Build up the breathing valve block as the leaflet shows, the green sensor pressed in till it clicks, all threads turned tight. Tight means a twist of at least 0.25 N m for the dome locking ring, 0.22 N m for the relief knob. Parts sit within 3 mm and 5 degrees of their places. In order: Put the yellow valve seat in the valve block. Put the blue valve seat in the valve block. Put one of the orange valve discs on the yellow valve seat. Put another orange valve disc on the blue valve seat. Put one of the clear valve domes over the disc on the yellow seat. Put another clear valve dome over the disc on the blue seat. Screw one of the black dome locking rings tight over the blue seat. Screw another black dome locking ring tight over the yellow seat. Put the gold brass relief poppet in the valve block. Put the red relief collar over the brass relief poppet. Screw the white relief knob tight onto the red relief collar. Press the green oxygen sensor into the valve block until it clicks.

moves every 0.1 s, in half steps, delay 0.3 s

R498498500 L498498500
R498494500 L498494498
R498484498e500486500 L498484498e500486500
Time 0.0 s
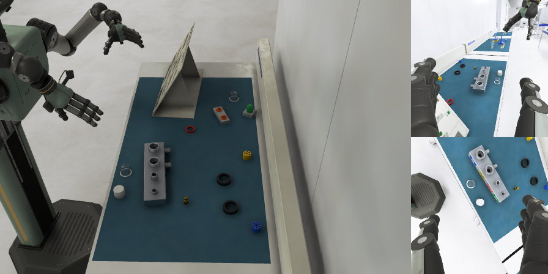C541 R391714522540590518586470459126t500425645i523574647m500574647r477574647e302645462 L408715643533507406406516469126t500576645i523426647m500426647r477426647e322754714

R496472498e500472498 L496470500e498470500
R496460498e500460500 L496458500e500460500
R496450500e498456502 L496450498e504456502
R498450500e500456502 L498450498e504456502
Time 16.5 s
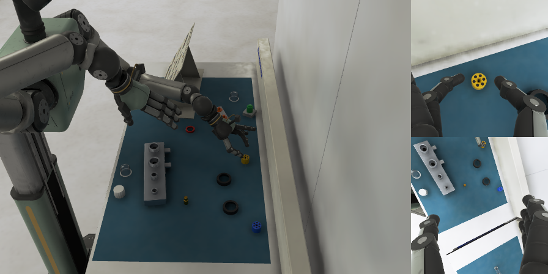C541 R458680476537590523590470470126t500425645i523574647m500574647r477574647e377611405 L531781557568567470459501409047t500533645i523397629m500468647r477397629e415740620

L498526499
L497514501
hold
hold
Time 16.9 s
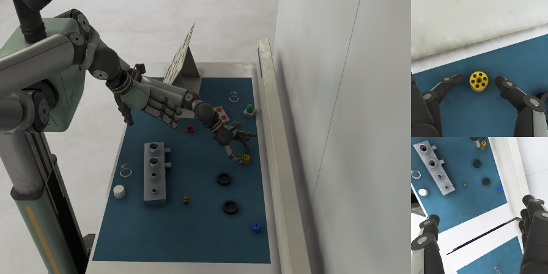C541 R459680476537590523591470470126t500425645i523574647m500574647r477574647e377611405 L533789556568567470459500409047t500533645i523397629m500468647r477397629e415741618

hold
Lt500496500m500503500
Lt500493500m500507500
Lt500490500m500510500
Lt500489500m500511500
Lt500496499i500501501m500505499r500501501
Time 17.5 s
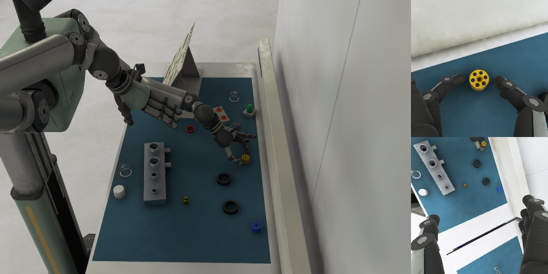C541 R458680476537590523590470470126t500425645i523574647m500574647r477574647e377611405 L533790556568567470459500409044t500532645i523397629m500470647r477397629e415741617

Lt500499500i500501500m500501500r500501500
Lt500497499m500505498
Lt500494498i500503503m500509497r500503503
L497490501i500504503r500504503
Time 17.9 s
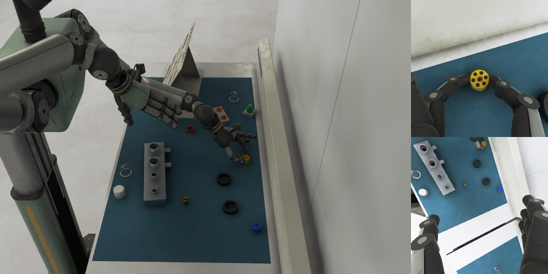C541 R458680476537590523590470470126t500425645i523574647m500574647r477574647e377611405 L533790556568567470459500409029t500524645i523398629m500478647r477398629e415741617

L497478501i500505504m500508498r500505504
L495458502499504502500i500505504r500505504
L489432502501510503500i500506504r500506504e513486517
L472418501503516503500i500503502r500503502e512482526
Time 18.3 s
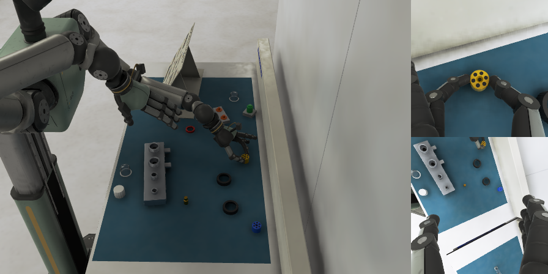C541 R459680476537590523591470470126t500425645i523574647m500574647r477574647e377611405 L533789556568567470459501409027t500523645i523404634m500479646r477404634e415741617

L447418500502520505500e503486529
L423432500502522505500i500503502r500503502e489490532
L407454499502524505500e477494536
L397476497501524504500e465496539
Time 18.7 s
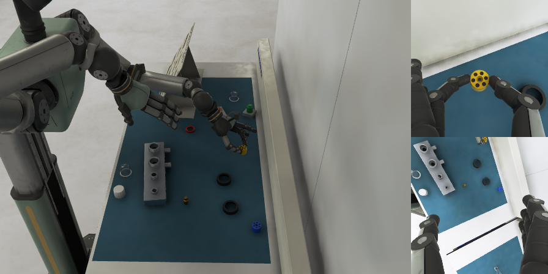C541 R459680476537590523591470470126t500425645i523574647m500574647r477574647e377611405 L528774556564569465452501412027t500523645i523409638m500479646r477409638e416739621

L393492496501526504500
L393498496501526503500
L391500495499526502500
L391500495497524501500
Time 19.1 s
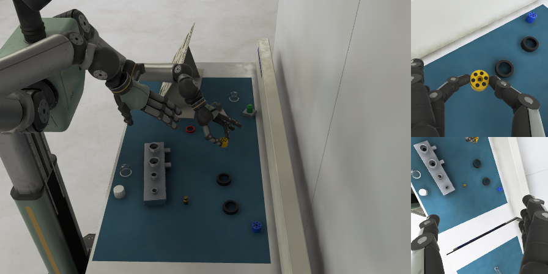C541 R458680476537590523591470470126t500425645i523574647m500574647r477574647e377611405 L505766555554571455436501423027t500523645i523412640m500479646r477412640e408737631

L391500495497524501500
L394500494497524501500
L393500496497526501500
L395502497496524499500
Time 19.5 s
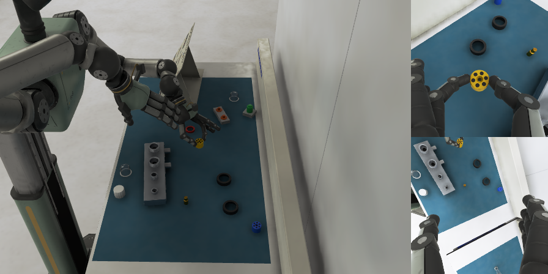C541 R458680476537590523591470470126t500425645i523574647m500574647r477574647e377611405 L485766554546571447424501435027t500523645i523412640m500479646r477412640e399737638

L395508497494524498500
L398514496494524498500
L406518496494522498500
L425516497496516499500
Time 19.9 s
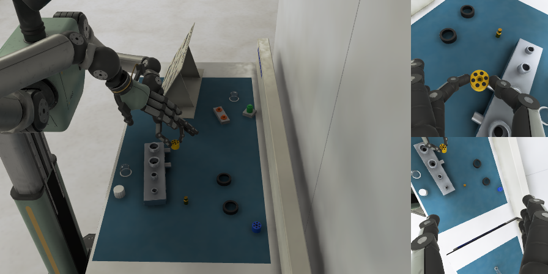C541 R459680476537590523591470470126t500425645i523574647m500574647r477574647e377611405 L462767553536570438414500450027t500523645i523412640m500479646r477412640e385733647

L452512498497510497500
L473508499498506499500
L487504500
hold
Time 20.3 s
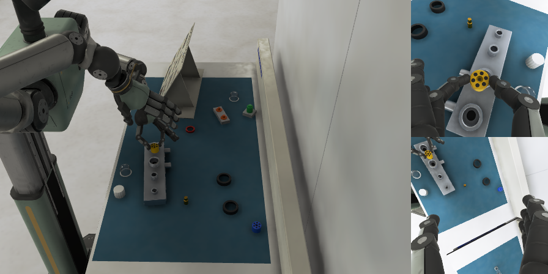C541 R458680476537590523590470470126t500425645i523574647m500574647r477574647e377611405 L443770552528567432407500462027t500523645i523412640m500479646r477412640e371728652

L498500499
hold
hold
L503510486t500492498m500512497
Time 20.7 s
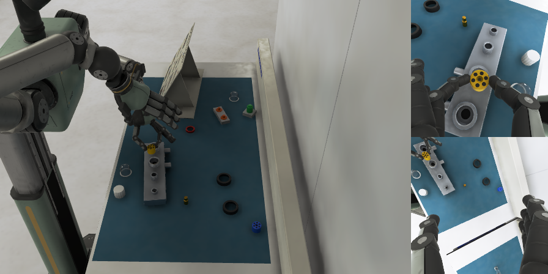C541 R459680476537590523591470470126t500425645i523574647m500574647r477574647e377611405 L441771552526567431407500464027t500523645i523412640m500479646r477412640e368727653

L507520473t500485495i500499499m500523491r500499499
L511522470t500476490i500500499m500535482r500500499
L507518475t500474488i500502501m500537480r500502501
L503514486i500505503r500505503
L499510497t500475489i500507504r500507504
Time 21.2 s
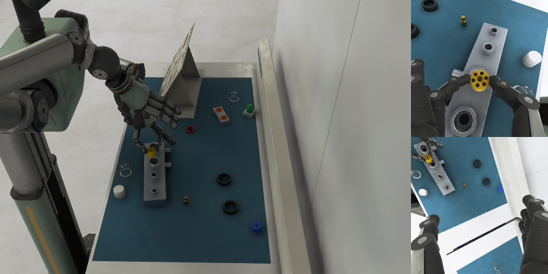C541 R458680477538590522590470470126t500425645i523574647m500574647r477574647e377611405 L442774549527567431407500464026t500523645i523412640m500480646r477412640e369730650

L497514501m500537480
L497520501
L497516501i500503501r500503501
L498514499
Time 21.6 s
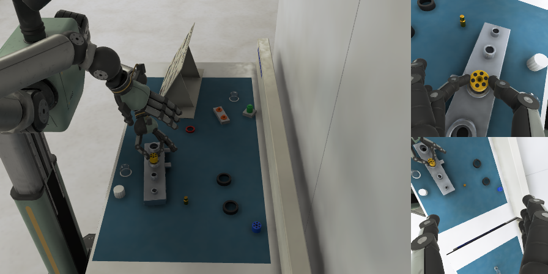C541 R459680476537590523591470470126t500425645i523574647m500574647r477574647e377611405 L444777545526567431407500464024t500522644i523416643m500480646r477416642e369733646

L499512497
Li500501501r500501501
hold
L499508497
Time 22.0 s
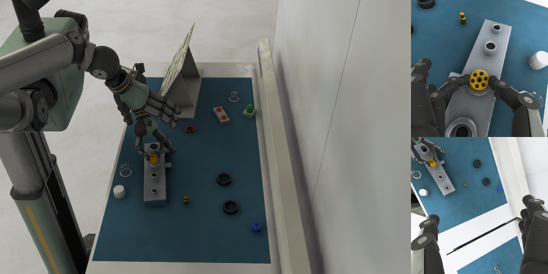C541 R458680477538590523590470470126t500425645i523574647m500574647r477574647e377611405 L444779546527566430407500464024t500521644i523421645m500480646r477421645e368734646

hold
hold
R496496501502504501500
R501496498504508501500
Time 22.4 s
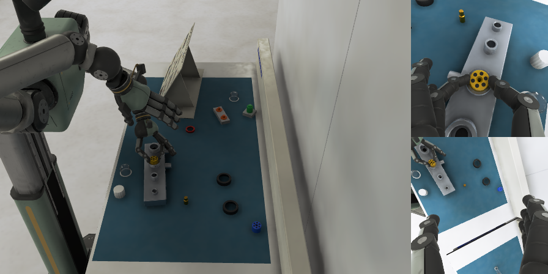C541 R459680476537590523591470470126t500425645i523574647m500574647r477574647e377611405 L444781545526567431407500464024t500521644i523422645m500480646r477422645e368734645

R505496493508512501500
R505496491510516501500
R506494489512520502500
R508492490514524503500e493508495
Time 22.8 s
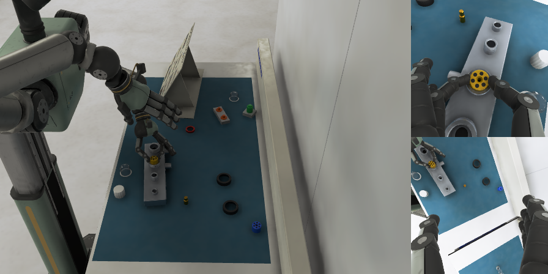C541 R459680476538590523590471467126t500425645i523574647m500574647r477574647e377611405 L444781546527567431407500464024t500521644i523422645m500480646r477422645e368734645

R510492489518528504500e491508495
R512492485519532507500e493512491
R513492481521534507500e494516487
R514492479525538507500e493520485
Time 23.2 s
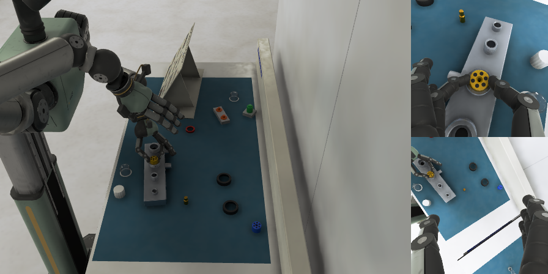C541 R461679474539588525584476452126t500425645i523574647m500574647r477574647e376614403 L444781545527567431407500464024t500521644i523422645m500480646r477422645e368734645

R516490478527542507500e491520484
R517492476528544510500e493522485
R518492474532546511500e493526483
R518494473533550514500e494528481
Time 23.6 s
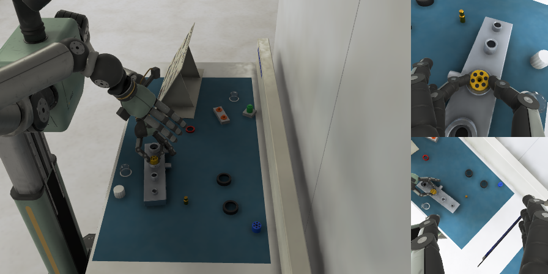C541 R464677470542586529569490429126t500425645i523574647m500574647r477574647e374618400 L444781546527567431407500464024t500521644i523422645m500480646r477422645e368734645

R519496471537552515500e493530483
R520498469539552516500e491532482
R520498467542556519500e493534483
R521504465543558522500e496536482
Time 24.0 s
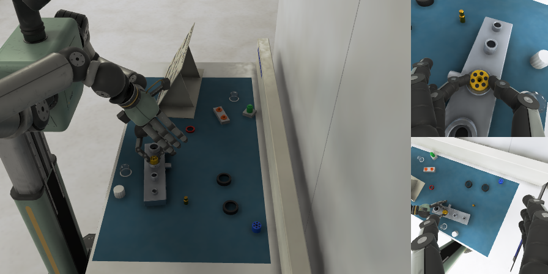C541 R469676464545582534540515410126t500425645i523574647m500574647r477574647e373623397 L444781545527567431407500464024t500521644i523422645m500480646r477422645e368734645

R523506466545558522500e498538482
R523508466546560525500e500538483
R521512465549560528500e500540483
R522516468551558529500e502542484
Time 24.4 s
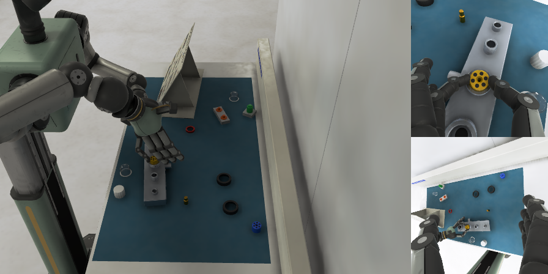C541 R474676457549577540497547412126t500425645i523574647m500574647r477574647e371631393 L444781545527567431407500464024t500521644i523422645m500480646r477422645e368734645

R522520468551558531500e503544484
R523524470552560533500e507542487
R523528472554560534500e508544490
R522532474555558536500e510550489
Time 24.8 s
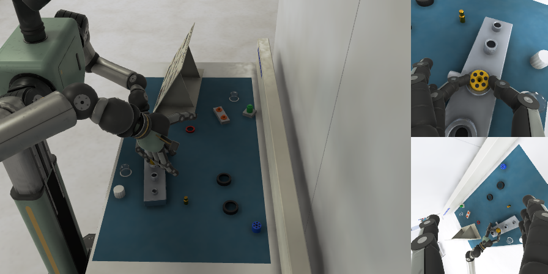C541 R480679449553572545452569446126t500425645i523574647m500574647r477574647e371640389 L444781545527567431407500464024t500521644i523422645m500480646r477422645e368734645

R523534476556556539500e514548490
R524540481557556542500
R524544485555554543500
R523548489556554545500
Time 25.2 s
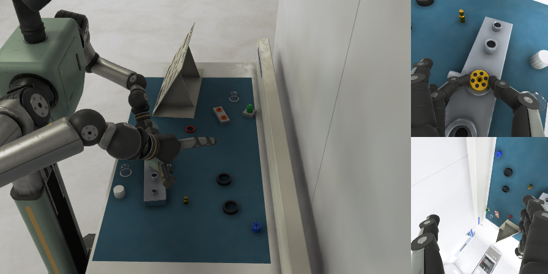C541 R485685442556567549422562503126t500425645i523574647m500574647r477574647e373651386 L444781545527567431407500464024t500521644i523422645m500480646r477422645e368734645

R522550493555554547500
R522550499555552549500
R522554504553550548500
R523556508550548550500e529548502
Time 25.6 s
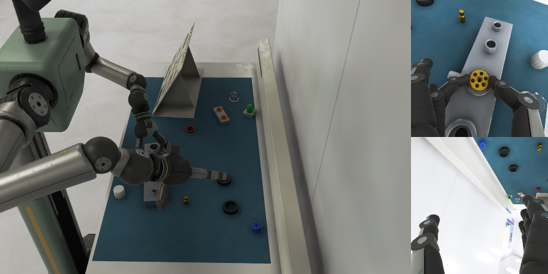C541 R491695438556563554420522556126t500425645i523574647m500574647r477574647e376660385 L444781545527567431407500464024t500521644i523422645m500480646r477422645e368734645

R521558512550548552500e530540504
R521554518546546550500e534540506
R518560521547544553500e533540508
R518556526545542552500e535538510
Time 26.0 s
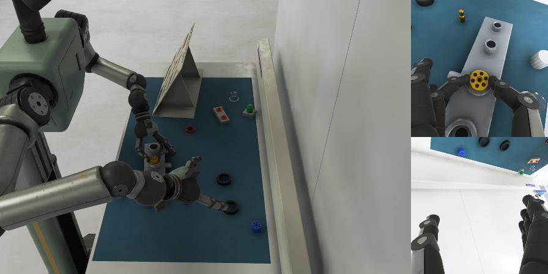C541 R497708439554560558450468580126t500425645i523574647m500574647r477574647e382671385 L444781545527567431407500464024t500521644i523422645m500480646r477422645e368734645

R518554528541540551500e536534511
R515554529538540549500e532530511
R515554531535540551500e536528513
R513552534533538550500e535526515
